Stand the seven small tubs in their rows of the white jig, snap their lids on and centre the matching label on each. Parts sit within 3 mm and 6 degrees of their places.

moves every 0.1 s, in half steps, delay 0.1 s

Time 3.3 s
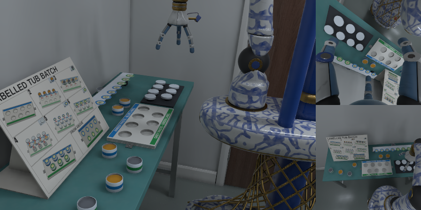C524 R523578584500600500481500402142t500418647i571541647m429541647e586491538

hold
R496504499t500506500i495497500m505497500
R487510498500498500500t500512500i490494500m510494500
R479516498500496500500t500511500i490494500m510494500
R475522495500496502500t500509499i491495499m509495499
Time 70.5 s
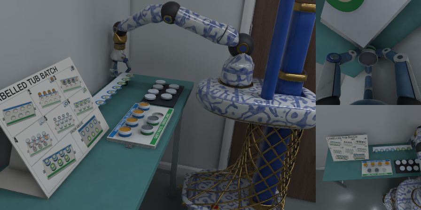C524 R454639658497600506400496506042t500471646i524514646m475515646e517546608

R500484500i486492495m515491494
R502476500m514491494
R502468498t500511496i487493495
R502454498
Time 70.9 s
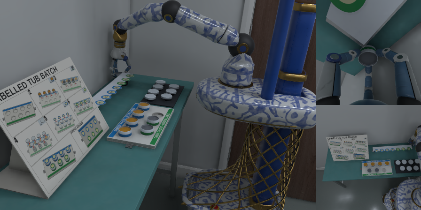C524 R454636658497600506400496506042t500471646i525514646m475515646e517545607

R503444495m513491495
R514442475
R523444451
R533466429e527442440
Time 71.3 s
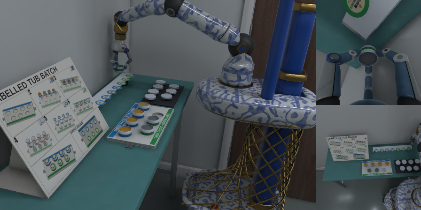C524 R455625655496600506400496506042t500470646i525514646m475515646e520537605

R541490415e530448431
R544498408e534452432
R544500408498500498500e537456438
R544500408
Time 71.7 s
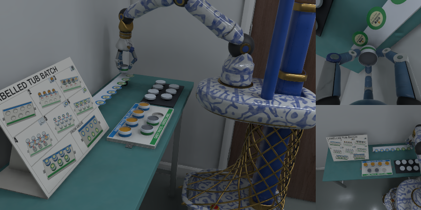C524 R464620638496600507400495506042t500470646i525514646m475515646e528525591

R543500406
R546500408500502498500
R546500408t500510497i488493495m513492495
R544500408500504498500
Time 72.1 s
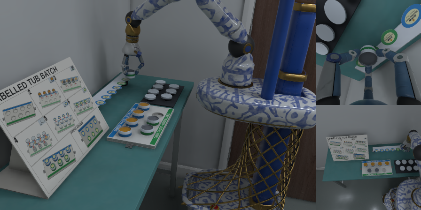C524 R473620617496600506400495507042t500470646i525514646m475515646e537516579

R544502410500506498500e542482451
R542506411500506498500
R542508411500506498500i489493496m512492495
R544508408500508498500
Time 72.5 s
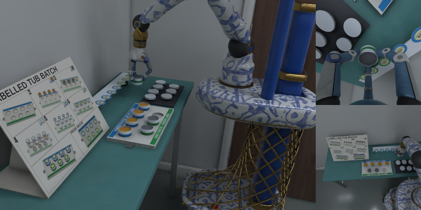C524 R483621597496600507401495511042t500470646i525514646m475515646e547511568

R544510410498508498500
R542510411498508498500
R542510413500508498500e539500458
R544510410500506500500e541502458
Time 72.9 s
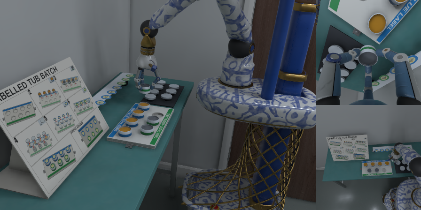C524 R493623577497600506402496517042t500470646i525514646m475515646e556508560

R544512410500506500500
R542510413500506498500
R541510415500504498500
R532508433498504500500
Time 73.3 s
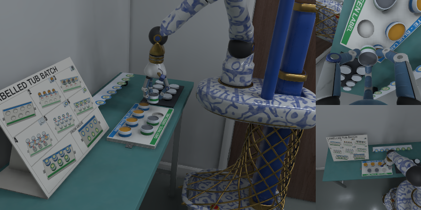C524 R502625557497600507403496522042t500470646i525514646m475515646e566509551

R522504453
R512502475
R505500493
hold
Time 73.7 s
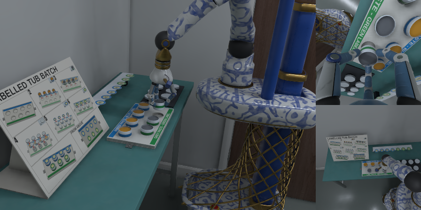C524 R507627546497600507403496524042t500470646i525514646m475515646e570510547

hold
R497518505
R494536509
R494540509
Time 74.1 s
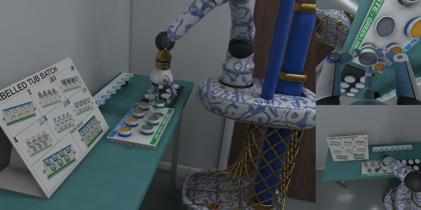C524 R507628546497600506403496524042t500470646i525514646m475515646e569510547

R497534505
R500526500
R500518500t500507498i492495497m509494497
R500510500t500502499i497498499m503498499
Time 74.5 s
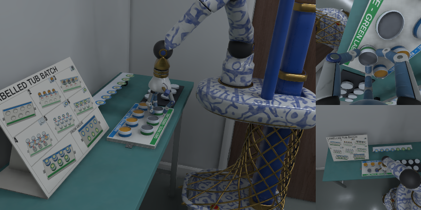C524 R507636547497600506403496524042t500470646i525514646m475515646e564514545

Rt500499500i501500500m499500500e500506492
Rt500499500i501501500m499501500
R500502500t500498500i501501500m499501500
Rt500498500i502501500m498501500
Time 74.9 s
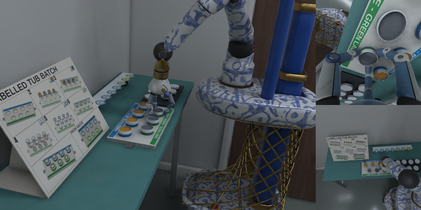C524 R507638547497600506403496524046t500469646i526515646m473516646e564515544

Rt500494500i505503500m495503500
Ri506504500m494503500
Rt500496500
R500496500
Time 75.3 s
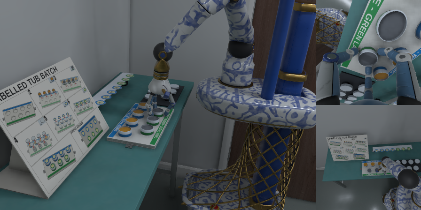C524 R506638547497600506403496524055t500463646i530517646m469518647e564515544

R500488500
R500480502
R501472504
R500466510t500497500i503502500m498501500
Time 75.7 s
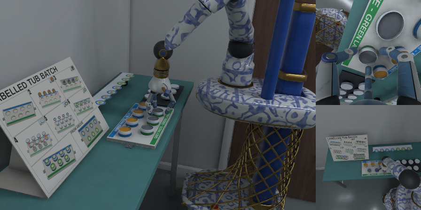C524 R506635547497600506403496524060t500462646i533519646m467519647e565514545

R496464521
R493470536m498501500
R492480544502494498500
R491488549500486498500
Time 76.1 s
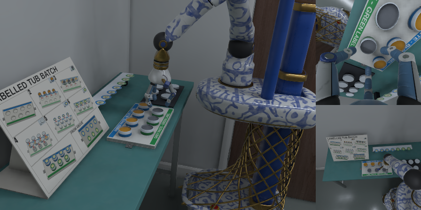C524 R506628552497600506403496524065t500459646i535521646m465520647e567509549

R489496551500480500500
R490500553500476500500
R490500553500472498500
R489500551498470498500
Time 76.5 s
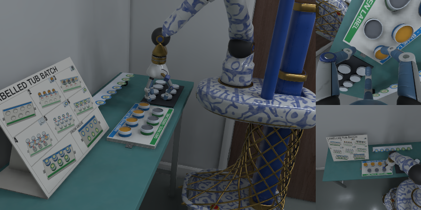C524 R504627563497600505400497509066t500459646i536521646m465520647e564507556

R489502551498468498500
R490502553500466498500
R490502553500466498500
R491502551498466498500
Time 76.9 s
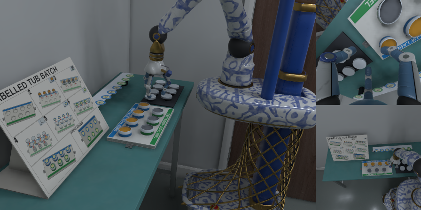C524 R501627575498600503401498484066t500459646i536521646m465520647e558505564

R491502551498466498500e481500528
R491500549500468498500
R491500540500470498500
R492500534498472498500
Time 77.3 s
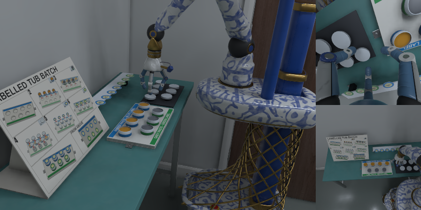C524 R499628586499600501409500459066t500459646i536521646m465520647e554505571

R493500528498474498500
R496500519500478500500
R500500510500488500500
R501500504
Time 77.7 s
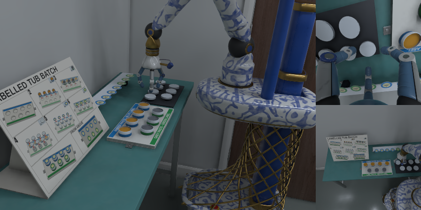C524 R498628592500600500419500442066t500459646i536521646m465520647e551505576

hold
hold
R502520498
R502538498
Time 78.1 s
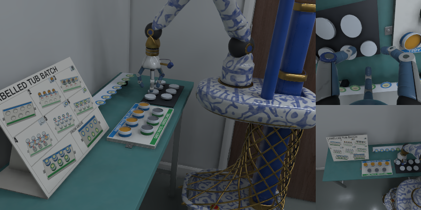C524 R498628592500600500419500441066t500459646i536521646m465520647e551505577

R500542498
R500536498
R500528500
R500518500t500503500i498499500m502499500
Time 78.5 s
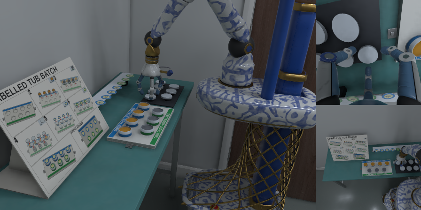C524 R498637592500600500419500441066t500459646i536521646m465520647e546509576

R500510500t500505500i496498500m504498500
R500504500
Rt500505500i496498500m504498500
Rt500505500i496498500m504498500
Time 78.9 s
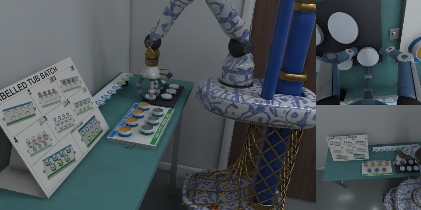C524 R498639592500600500419500441058t500464646i532519646m468519647e544510576

Ri497498500m504498500
Rt500501500i500499500m501499500
R500494500t500506498i493495498m508495497
R500474500t500512496i485491495m515491494
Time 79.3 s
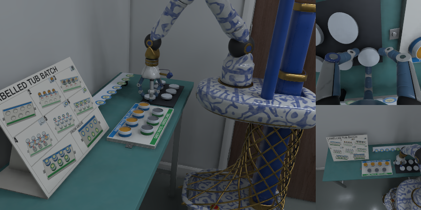C524 R498639592500600500419500441051t500467647i530517646m471517647e544510577

R499454492t500515495i481489493m518489493
R494446467t500513496i483491494m516491494
R486448438t500512496i485492494m514492495
R480468416t500510497i487493496m512493496e522500457
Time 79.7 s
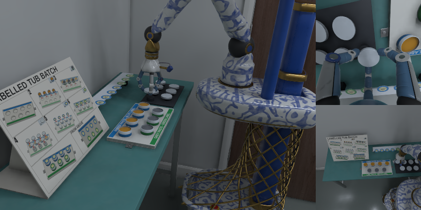C524 R497629587500600500419499441047t500469646i528516646m473515645e550506575

R478488406t500509497i488493496m511494497
R477496403500498500500i489494497m510494497
R478498404500496500500t500508498i490494497m510495497
R478500404500496500500i491494497
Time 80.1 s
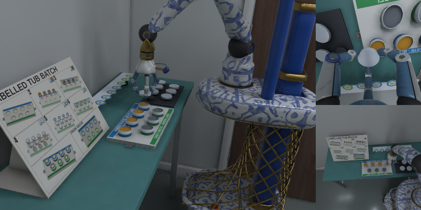C524 R492626566500600500420500440047t500469646i528517646m473516646e553508566

R477500403498494500500t500507498m509495497
R477498403498492500500i491495497e496528456
R478498404498492500500t500506498i492495497m508496497
R477500403498492500500i492495498m507496498
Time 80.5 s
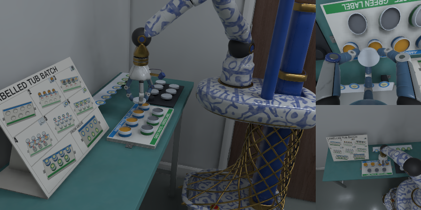C524 R487626544501600500423501436048t500469646i528517646m473516646e552514556

R478500404500492502500
R478498404500490502500t500507498
R477498403498490500500i491495497m508495498
R478500406498492500500
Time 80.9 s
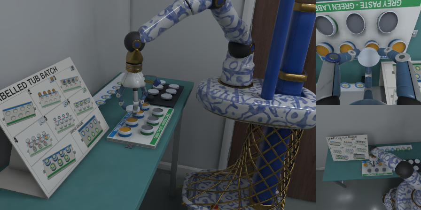C524 R482626522500600501428501431048t500469646i529516646m473516646e550522547

R479500412498494500500e487552464
R482498428498496502500
R488500447498496502500t500506499i493495498m507496498
R493500475
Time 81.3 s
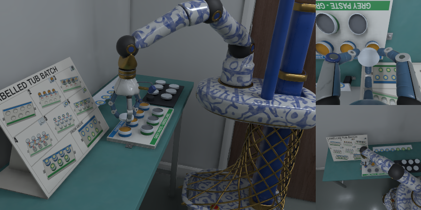C524 R478626505500600501431501428048t500469646i528517646m472516646e546533539

hold
R500498500t500505498i494496498m506497498
R500498500498500500500t500504499i495497499m504498499
R500502500t500503499i497498499m503499499
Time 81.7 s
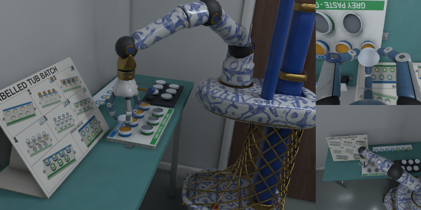C524 R478626503500600500431500428048t500468646i529516646m472516646e546535539

R500516502i496498499m504498499
R500532502t500504499
R500538502i494497498m505497498
R500534502i494496498
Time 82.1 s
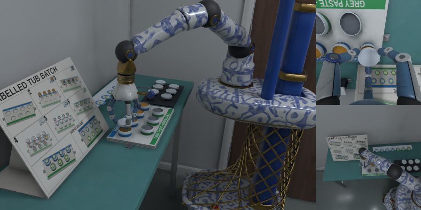C524 R478631503500600500431500428049t500468646i529517646m472516646e545536538

R500524500
R500518500i496497499m504498499
R500510500t500501500i499499500m501499500
R500504500t500499500i500501500m499500500
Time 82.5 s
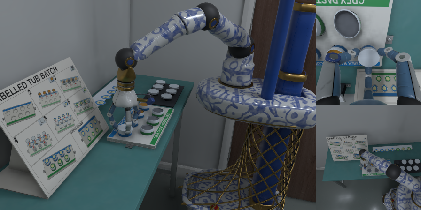C524 R478636503500600500431500428049t500468647i529517646m472516646e544539537

Rt500499500i501501500m499501500
Rt500498500i502501500m498501500
Rt500498500i502501500m498502500
Rt500494500i505503500m495503500
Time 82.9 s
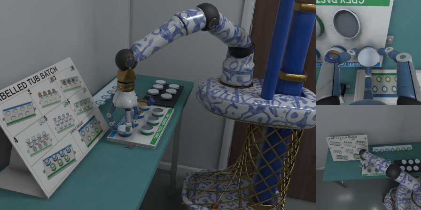C524 R478636503500600500431500428053t500466647i530518646m470517646e544539537

Rt500493500m495503500
hold
R501486504
R503464507
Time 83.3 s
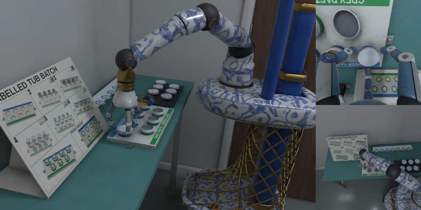C524 R478636503500600500431500428064t500459647i535520646m466520646e544539537

R513456524
R525460554
R533472575
R537488587e528442531
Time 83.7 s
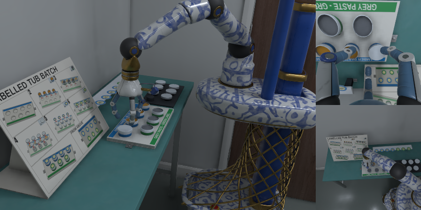C524 R481628511499600499431499428065t500459647i535520646m465520646e547530541

R537498589502504498500
R540502590502510498500
R538502591502516498500
R538502591502522500500
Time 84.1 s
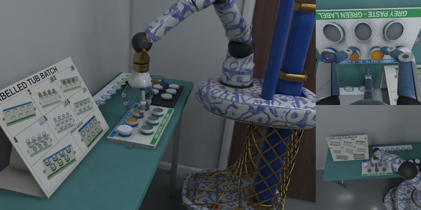C524 R490627531500600499427499431065t500459647i535520646m465520646e553518549

R537502589502526500500
R540502590502530498500e518470529
R538502591502532498500e517474527
R537502587502534498500e514476530
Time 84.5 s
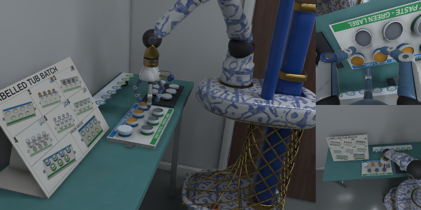C524 R498627551500600499415499448065t500459647i535520646m465520646e557509557

R537502589502536500500e512478532
R537502589502534500500e512480530
R537502589500534498500e508484531
R537502589500534498500
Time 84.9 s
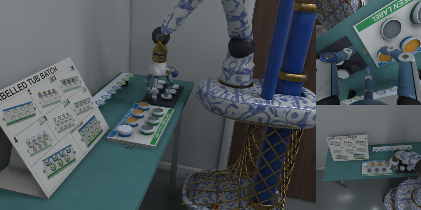C524 R506628571499600500404499472065t500459647i535520646m465520646e560504565

R537502587502532500500
R537502585502530500500
R532502573502526498500
R523502557502524498500
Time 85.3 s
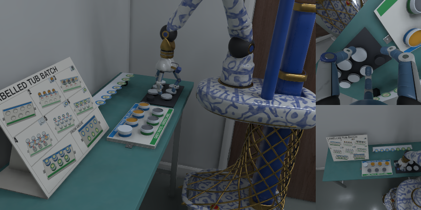C524 R515628590499600499400499496065t500459647i535520646m465520646e562501573

R513500536502518500500
R507500513
hold
R500500500
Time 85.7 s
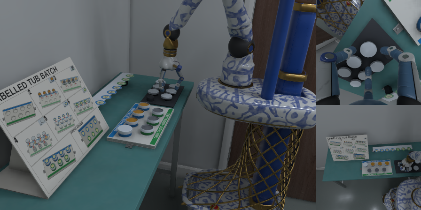C524 R517628596500600500400500506065t500459647i535520646m465520646e562500576

hold
hold
R498518500
R498536500
R498538500
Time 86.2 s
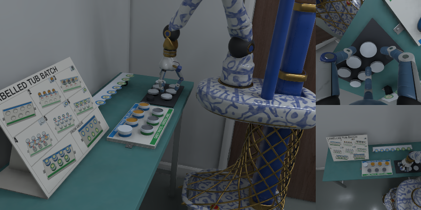C524 R517630596500600500400500506065t500459647i535520646m465520646e560501576

R500532500
R500524500
R500518500t500503500i498499500m502499500
Rt500505500i496497500m504498500
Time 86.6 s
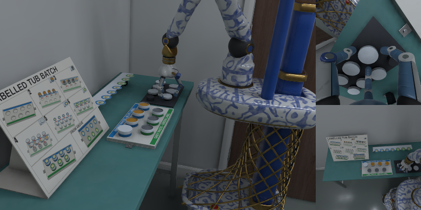C524 R517638596500600500400500506065t500459647i535520646m465520646e553504576

R500504500t500505500
Rt500505500i496498500m504498500
R500500500t500505500i496498500m504498500
Rt500503499i497498499
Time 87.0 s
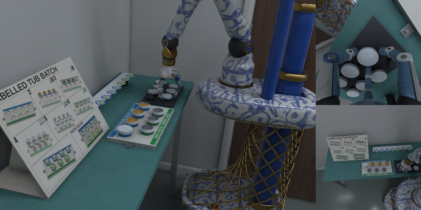C524 R517639596500600500400500506056t500464647i531518646m469518646e552505576

Rt500511496i487492495m513492495
R500496500t500515495i483490493m517490493
R500480500i483491494
R500464498t500514495i483491494m516491494
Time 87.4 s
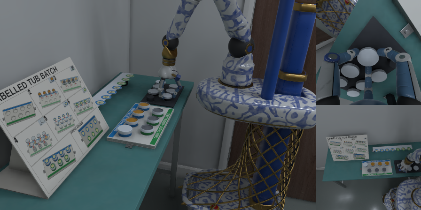C524 R517639596500600500400500506047t500468646i527516645m473516645e552505576

R497452482
R493448463i485491494e549482478
R487462441t500512496m515491494e537492469
R484480426
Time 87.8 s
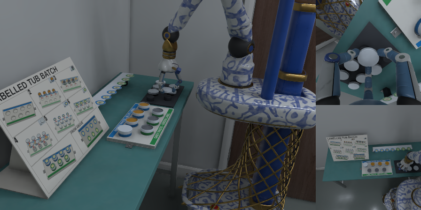C524 R516629592499600500400499506047t500469646i527516645m473516645e562500574

R483492420
R483498422
R483500420498492500500
R481498420498484500500
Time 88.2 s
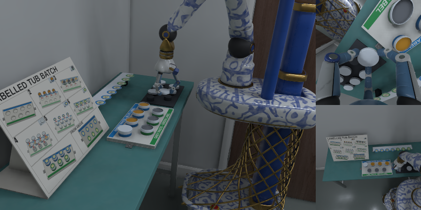C524 R512626575500600501400500506047t500468646i527516645m473516645e565501566

R481498420500478500500
R483498420500472500500e500516465
R483498420498468500500e498516468
R481500422498466500500e495518472
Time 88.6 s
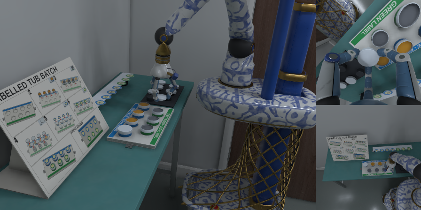C524 R508626557500600501401500490047t500468646i527516645m473516645e565505559

R483500422498464500500e493518475
R483498420498462500500e493518475
R481498422498464500500
R481498420498464500500
